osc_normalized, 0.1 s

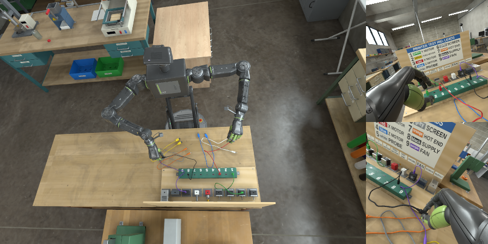R 555 -91 135, 7 27 -96, 100 4 8, 0, tips 16 37 124, 16 57 126, 7 45 63, -10 43 56, -22 41 51. L 493 389 227, 43 -45 -79, -88 0 -48, 24, tips 15 -27 124, 24 -66 125, 6 -66 125, -10 -40 66, -22 -39 59. Base. Camera 963 248 1492, -44 -12 -89, 4 99 -15

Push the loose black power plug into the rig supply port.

[0.011, 0.072, -0.006, -0.002, 0.002, 0.030, 0.99, 0.000, 0.000, 0.000, 0.000, 0.000, 0.000, 0.000, 0.000, 0.000, 0.000, 0.000, 0.000, 0.000, 0.000, 0.000, 0.005, -0.003, -0.001, 0.000, 0.000, 0.000, 0.50, 0.000, 0.000, 0.000, 0.000, 0.000, 0.000, 0.000, 0.000, 0.000, 0.000, 0.000, 0.000, 0.000, 0.000, 0.000, 0.002, -0.007, -0.031]
